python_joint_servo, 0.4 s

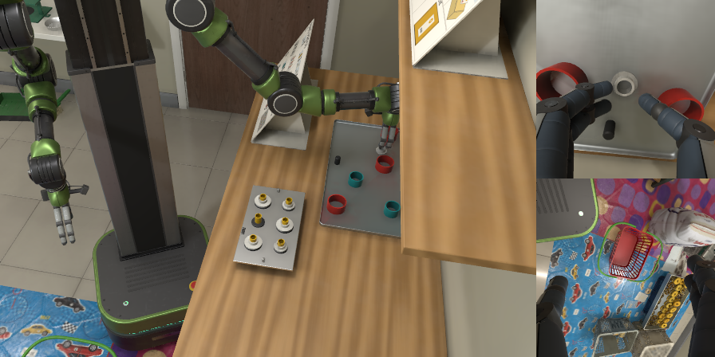R joints 0 -46 126 0 -100 0, 173 -220 784, 34 0 -94, 94 0 34, 126, tips 0 -75 146, 12 74 147, -12 74 147. L joints 75 35 59 -40 -87 -100, 166 822 876, 0 0 -100, -91 42 0, 29, tips 0 23 145, 12 -22 146, -12 -23 147. Torso joints 658. Base. Camera 1272 18 2012, -66 23 -72, 31 95 3
right.servo_j([0.007, -0.798, 2.198, -0.002, -1.753, -0.007])
right.gripper.move(0.126)
right.move_thumb(0.000, -0.075, 0.146)
right.move_index(0.012, 0.074, 0.147)
right.move_middle(-0.012, 0.074, 0.147)
left.servo_j([1.304, 0.612, 1.022, -0.693, -1.512, -1.738])
left.gripper.move(0.029)
left.move_thumb(0.000, 0.023, 0.145)
left.move_index(0.012, -0.022, 0.146)
left.move_middle(-0.012, -0.023, 0.147)
torso.move(0.658)
base.move(0.000, 0.000, 0.000)

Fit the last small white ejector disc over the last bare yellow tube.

left.servo_j([1.304, 0.618, 0.927, -0.698, -1.443, -1.681])
left.move_thumb(0.000, 0.024, 0.145)
left.move_index(0.012, -0.023, 0.146)
left.move_middle(-0.012, -0.022, 0.147)
